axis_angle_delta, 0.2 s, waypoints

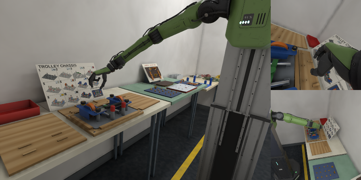R 334 -702 147, 24 -6 -97, 86 -45 24, 40, tips 15 20 124, 23 74 125, 7 74 125, -10 41 66. Base. Camera 827 104 383, -70 -66 -26, -70 72 6

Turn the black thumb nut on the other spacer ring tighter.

position: -3.0 1.9 0.1; rotation: 0.20 0.45 0.87 13.0; thumb: 0.0 0.0 0.0; index: 0.0 -0.1 0.0; ring: 0.0 0.0 -0.1
base: 0.0 0.0 0.0
